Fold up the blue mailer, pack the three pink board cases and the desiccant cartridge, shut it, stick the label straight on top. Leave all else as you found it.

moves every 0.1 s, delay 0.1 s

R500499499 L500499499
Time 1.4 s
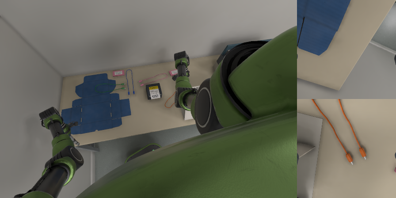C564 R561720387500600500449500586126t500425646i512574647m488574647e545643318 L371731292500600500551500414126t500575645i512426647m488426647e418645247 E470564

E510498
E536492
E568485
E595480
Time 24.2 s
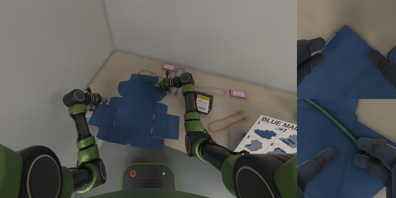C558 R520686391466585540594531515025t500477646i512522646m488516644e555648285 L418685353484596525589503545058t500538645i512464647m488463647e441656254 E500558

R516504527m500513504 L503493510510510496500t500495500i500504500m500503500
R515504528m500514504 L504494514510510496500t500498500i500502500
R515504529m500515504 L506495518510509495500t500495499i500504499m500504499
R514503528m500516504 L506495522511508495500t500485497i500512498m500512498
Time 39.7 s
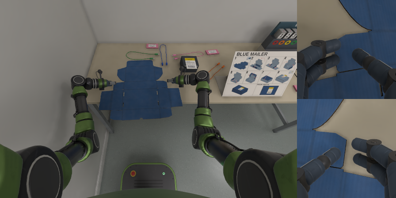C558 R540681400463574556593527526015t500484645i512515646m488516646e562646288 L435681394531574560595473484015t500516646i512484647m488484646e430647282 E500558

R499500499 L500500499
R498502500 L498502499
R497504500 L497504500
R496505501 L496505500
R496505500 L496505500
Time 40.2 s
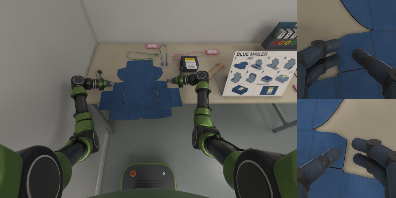C558 R539682400463574556593527526015t500484645i512515646m488516646e562646288 L434683395531574560595473484015t500516646i512484647m488484646e430647283 E500558

R496505501 L496505500
R496505500 L496505500
R495506501 L496505500
R495506501 L496505500
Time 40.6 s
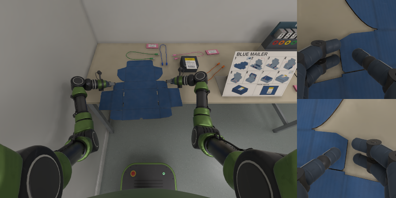C558 R538684401463574556593527526015t500484645i512515646m488516646e562646288 L433684395531574560595473484015t500516646i512484647m488484646e430647283 E500558

R496506501 L496505500
R498506500 L497506500
R499507499 L499506500
R500507499 L500507499
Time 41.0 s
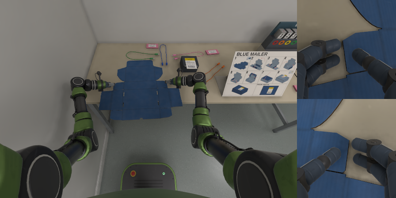C558 R537687401463574556593527526015t500484645i512515646m488516646e562645289 L432687395531574560595473484015t500516646i512484647m488484646e429647284 E500558

R500507499 L500507499
R500507499 L500507499
R500507499 L500508499
R500498499 L501499499
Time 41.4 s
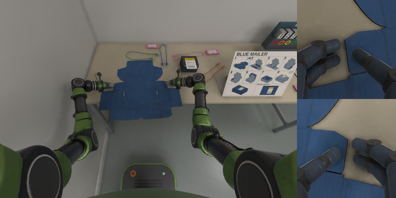C558 R537688401463574556593527526014t500484645i512515646m488515646e561645289 L432688395531574560595473484014t500516646i512484647m488486645e429647284 E500558

hold
Lm500498502
L501498499m500498502
hold
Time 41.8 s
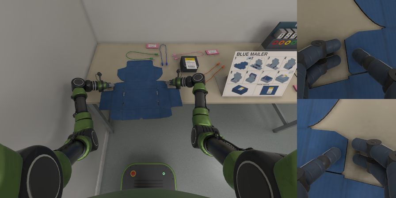C558 R537688401463574556593527526014t500484645i512515646m488515646e561645289 L432688395531574560595473484014t500516646i512484647m488486646e429647284 E500558

Lm500497501
R499499499 L501500499
R496501498 L504501499
R493502498 L508502499500500501500
R490502498 L511502499
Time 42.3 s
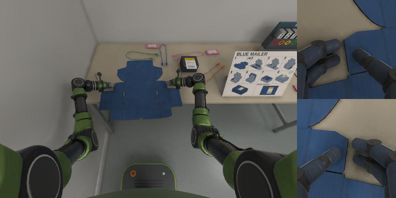C558 R536688401463574556593527526014t500484645i512515646m488515646e561645289 L432688395531574560595473484015t500516646i512484647m488484647e429647284 E500558

R488501498 L513502499
R487501498 L514501499
R493500499 L517501503500501500500
R509500501500502500500m500501501 L524501511500503500500
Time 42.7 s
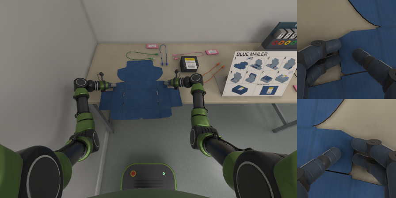C558 R532688401463574556593527526014t500484645i512515646m488515646e560646288 L436688395530574560595474484015t500516646i512484647m488485646e431647283 E500558

R525499502500504500500m500501501 L533500517500505499500
R538499503500504500500 L543501517500505499500
R539500502500503500500 L544501512m500503501
R529500501 L534501506m500504500
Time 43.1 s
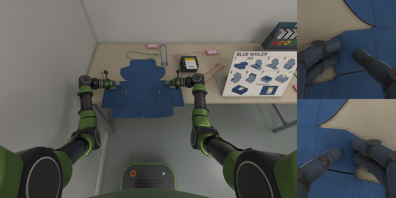C558 R540688402465574557594527523015t500484645i512515646m488517647e563646289 L445687400533574559595474481017t500516646i512484647m488480647e433646288 E500558

Rm500499500 Lm500505500
Lm500507499
Rm500498500
Rm500497500 Lm500509498
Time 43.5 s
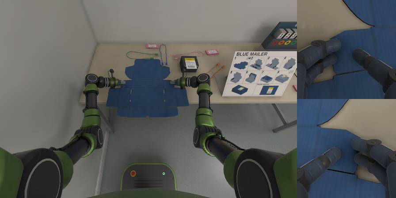C558 R545688402465574558594527522016t500484645i512515646m488518647e564645289 L451687401533574559594474480017t500516646i512484647m488480648e435646288 E500558

Lm500509498
R499498499m500496499 L503500499m500510498
R499492499 L503494499m500511497
R498486499m500495498 L504487499m500511497
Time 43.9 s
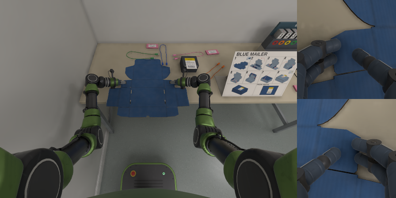C558 R545688402466574558594526522016t500484645i512515646m488519648e564645289 L451687401533574559594474480016t500516646i512484647m488481648e435646287 E500558

R496481499m500493498 L505481499m500511496
R494479498m500491497 L506478499m500511496
R492479498m500490497 L508479499m500512496
R490480499500500501500m500488497 L510480499m500512496
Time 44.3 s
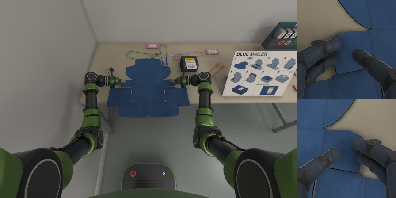C558 R545683401466574558594526522017t500484645i512515646m488521648e564645288 L451683401533574558594474480016t500516646i512484647m488482648e435646287 E500558

R488481499m500487496 L512482499
R491483499m500486496 L509483499m500512495
R502485499m500485495 L499485499m500512495
R512491500496500501500t500497500i500503500m500487495 L491487498499500500500t500504500i500497500m500509496
